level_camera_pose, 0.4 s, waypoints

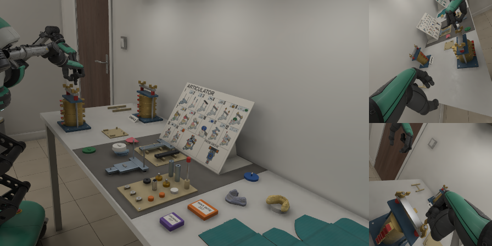R -509 280 1393, 10 97 24, 42 -26 87, 0, tips 21 44 80, 17 48 125, 7 44 75, -10 40 66, -22 38 60. L -659 250 1697, 0 100 -1, -95 0 32, 36, tips 15 -21 124, 24 -72 125, 7 -73 125, -10 -40 66, -21 -39 59. Base. Camera 513, 2 31 95, 100 -6 0
R373570598510597524542474587000t500500500i500500500m500500500r500500500l500500500 L335562674500600499405500532036t500500500i500500500m500500500r500500500l500500500 B500500500

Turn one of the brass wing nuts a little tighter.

R372571598t499500501m500501500 Lr500500499
